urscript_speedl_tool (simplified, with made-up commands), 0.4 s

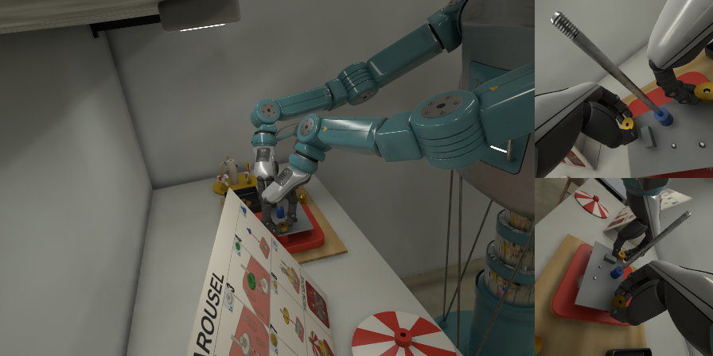R -48 459 815, 1 100 1, -23 1 -97, 19, tips 15 29 125, 24 63 126, 6 64 126. L -24 458 693, 0 100 0, 88 0 48, 19, tips 15 -29 125, 24 -64 126, 6 -63 125. Base. Camera 1338, -6 44 90, 99 13 0

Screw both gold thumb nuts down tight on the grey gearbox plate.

right: speedl(in_tool([0.000, 0.000, 0.000, 0.00, 0.00, 1.63]), a=5)
right: rq_move(248)
right: set_thumb([0.001, 0.014, -0.004])
right: set_index([-0.001, -0.008, -0.004])
right: set_middle([0.000, -0.008, -0.004])
left: speedl(in_tool([0.000, 0.002, 0.002, -0.01, 0.00, 1.62]), a=5)
left: rq_move(248)
left: set_thumb([0.001, -0.015, -0.004])
left: set_index([-0.001, 0.007, -0.002])
left: set_middle([0.000, 0.007, -0.002])
set_base([0.000, 0.000, 0.000])
